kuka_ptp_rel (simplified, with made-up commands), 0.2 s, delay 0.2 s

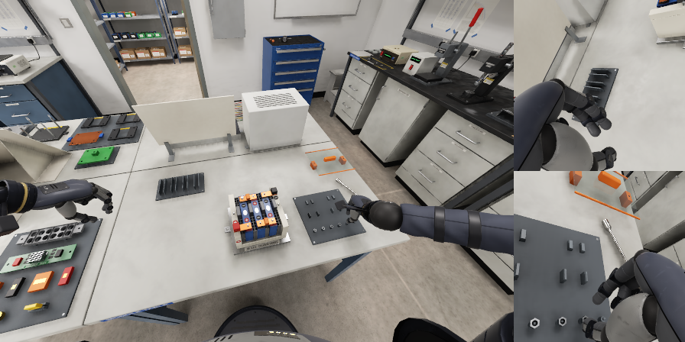R joints 71 76 -110 121 20 -57 96, 437 -359 70, 0 0 -100, 94 -34 0, 9, tips 15 30 124, 15 63 125, 6 44 75, -10 41 66, -21 39 60. L joints 110 104 -112 121 97 -56 -21, 392 400 243, -1 0 -100, -82 57 0, 19, tips 15 -30 124, 24 -64 125, 7 -64 125, -10 -40 66, -22 -39 60. Torso joints 865. Base. Camera 129 -5 675, 67 -4 -74, -5 -100 0

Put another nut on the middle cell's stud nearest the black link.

R: PTP_REL {A1 -0.27, A2 0.09, A3 -0.05, A4 -0.18, A5 -0.27, A6 0.28, A7 0.35}
R: GRIP(9.1)
L: PTP_REL {A1 0.02, A2 0.14, A3 0.09, A4 0.24, A5 -0.12, A6 -0.07, A7 0.14}
L: GRIP(19.2)
